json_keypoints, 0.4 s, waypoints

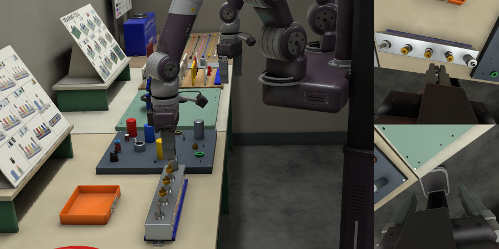R 351 -80 155, 0 0 -100, 0 -100 0, 94. L 234 518 123, 1 -1 -100, 41 -91 1, 11. Base. Camera -443 1526 648, 49 -80 -35, -86 -50 -6
{"right": {"points": [351.6, -79.9, 275.2, 351.4, -23.0, 155.2, 351.4, -137.0, 155.3]}, "left": {"points": [233.1, 519.3, 243.3, 240.2, 503.9, 123.6, 227.5, 532.0, 123.2]}, "base": [0.0, 0.0, 0.000]}

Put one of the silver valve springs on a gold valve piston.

{"right": {"points": [351.9, -79.9, 275.1, 351.6, -23.1, 155.0, 351.6, -137.1, 155.2]}, "left": {"points": [207.9, 597.8, 229.8, 213.4, 585.0, 109.9, 202.2, 610.1, 109.8]}, "base": [0.1, 0.0, 0.000]}
